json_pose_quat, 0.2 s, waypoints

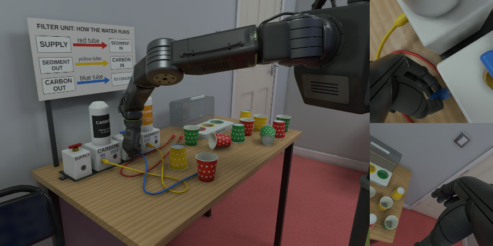R 380 -377 573, 0 0 -100, 100 0 0, 81, tips 13 -10 103, 18 89 104, 3 90 105, -11 90 102, -24 88 86. L 574 398 45, 31 -53 -79, 35 -71 62, 9, tips 12 -29 105, 20 -50 106, 5 -51 105, -8 -36 47, -18 -35 43. Base. Camera -306 743 418, 81 -52 -27, -54 -84 1
{"right": {"position": [0.380, -0.377, 0.573], "rotation": [0.001, -0.707, -0.707, 0.000], "gripper": 0.081, "thumb": [0.013, -0.010, 0.103], "index": [0.018, 0.089, 0.104], "middle": [0.003, 0.090, 0.105], "ring": [-0.011, 0.090, 0.102], "little": [-0.024, 0.088, 0.086]}, "left": {"position": [0.574, 0.398, 0.045], "rotation": [0.312, 0.919, 0.222, 0.095], "gripper": 0.009, "thumb": [0.012, -0.029, 0.105], "index": [0.020, -0.050, 0.106], "middle": [0.005, -0.051, 0.105], "ring": [-0.008, -0.036, 0.047], "little": [-0.018, -0.035, 0.043]}, "base": [0.000, 0.000, 0.000]}

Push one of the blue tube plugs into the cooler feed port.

{"right": {"position": [0.380, -0.378, 0.573]}, "left": {"position": [0.580, 0.400, 0.045], "gripper": 0.000, "thumb": [0.015, -0.048, 0.098], "index": [0.019, -0.041, 0.103], "middle": [0.005, -0.041, 0.101], "ring": [-0.008, -0.037, 0.047], "little": [-0.018, -0.034, 0.044]}}
